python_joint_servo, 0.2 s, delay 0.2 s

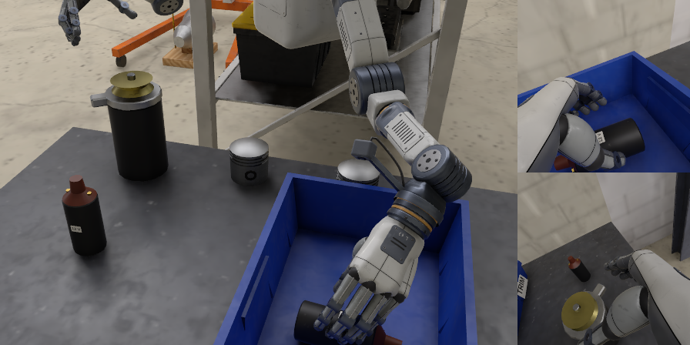R joints 40 29 -22 110 -111 76 -125, 460 -13 284, -20 78 -59, 98 18 -10, 96, tips 15 -12 123, 21 106 124, 4 106 125, -13 107 122, -28 104 102. L joints 14 43 61 49 52 -65 -31, 371 638 82, 41 -23 -88, -75 -64 -17, 71, tips 15 -4 125, 21 -90 126, 4 -90 125, -12 -91 122, -27 -89 109. Torso joints 727. Camera 709 1032 627, -41 -73 -55, -87 49 0
right.servo_j([0.700, 0.501, -0.382, 1.917, -1.940, 1.326, -2.178])
right.gripper.move(0.096)
right.move_thumb(0.015, -0.012, 0.123)
right.move_index(0.021, 0.106, 0.124)
right.move_middle(0.004, 0.106, 0.125)
right.move_ring(-0.013, 0.107, 0.122)
right.move_little(-0.028, 0.104, 0.102)
left.servo_j([0.251, 0.757, 1.069, 0.857, 0.903, -1.137, -0.536])
left.gripper.move(0.071)
left.move_thumb(0.015, -0.004, 0.125)
left.move_index(0.021, -0.090, 0.126)
left.move_middle(0.004, -0.090, 0.125)
left.move_ring(-0.012, -0.091, 0.122)
left.move_little(-0.027, -0.089, 0.109)
torso.move(0.727)

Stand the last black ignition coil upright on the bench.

left.servo_j([0.285, 0.765, 1.078, 0.654, 0.947, -1.033, -0.709])
left.gripper.move(0.063)
left.move_thumb(0.015, -0.007, 0.125)
left.move_index(0.021, -0.085, 0.126)
left.move_middle(0.004, -0.084, 0.125)
left.move_ring(-0.012, -0.084, 0.122)
left.move_little(-0.028, -0.087, 0.109)
